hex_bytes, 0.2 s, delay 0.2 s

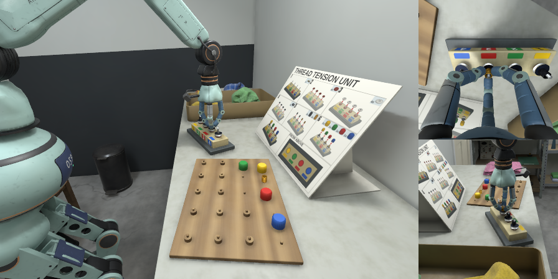R -4 278 733, 0 100 0, 9 0 100, 12, tips 0 -14 147, 12 8 147, -12 7 147. Camera 1118, -2 43 90, 100 5 0

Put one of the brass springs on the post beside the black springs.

7EA7E8745800800800D298007EE8018008008007F0808801
